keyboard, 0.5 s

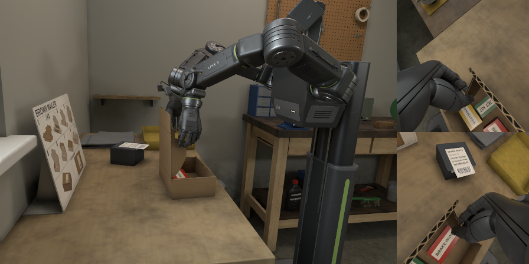R -99 234 1080, 4 89 -45, -35 44 83, 2, tips 17 32 105, 17 49 106, 3 45 106, -10 39 101, -23 41 92. L -43 234 904, -22 89 39, -20 -44 88, 3, tips 16 -32 104, 17 -50 106, 3 -46 105, -10 -40 101, -23 -42 92. Base. Camera 1221, 1 21 98, 100 -5 0

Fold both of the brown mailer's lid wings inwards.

R> a10 r2 w23 i5 q24 j7 z13 thumb -2 -6 0 index 0 7 -1 middle 0 5 -1 ring 0 10 1 little 0 9 0 L> d5 r3 s23 k8 e24 j3 z13 thumb -2 6 0 index 0 -6 -1 middle 0 -5 0 ring 0 -10 1 little 0 -10 0
